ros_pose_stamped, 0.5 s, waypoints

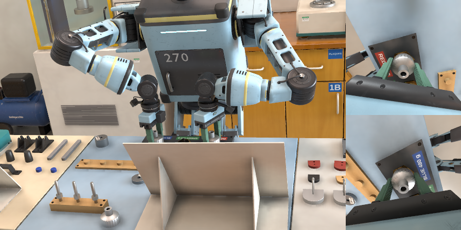R 327 -100 39, 0 0 -100, -98 21 0, 55. L 326 110 41, 0 0 -100, 89 -46 0, 55. Base. Camera 1873 500 862, -87 -29 -41, -27 96 -12
right_pose: {position: {x: 0.3274, y: -0.0995, z: 0.0393}, orientation: {x: 0.630, y: -0.777, z: -0.002, w: 0.001}}
right_gripper: {position: 0.0552}
left_pose: {position: {x: 0.3265, y: 0.1098, z: 0.0414}, orientation: {x: 0.853, y: 0.521, z: 0.001, w: 0.000}}
left_gripper: {position: 0.0553}
base: {forward: 0.0000, left: 0.0000, turn_left: 0.000}

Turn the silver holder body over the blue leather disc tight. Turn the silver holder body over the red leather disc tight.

right_pose: {position: {x: 0.3284, y: -0.1013, z: 0.0382}, orientation: {x: 0.174, y: -0.985, z: -0.001, w: 0.002}}
right_gripper: {position: 0.0453}
left_pose: {position: {x: 0.3252, y: 0.1094, z: 0.0404}, orientation: {x: 0.999, y: 0.043, z: 0.001, w: 0.001}}
left_gripper: {position: 0.0452}
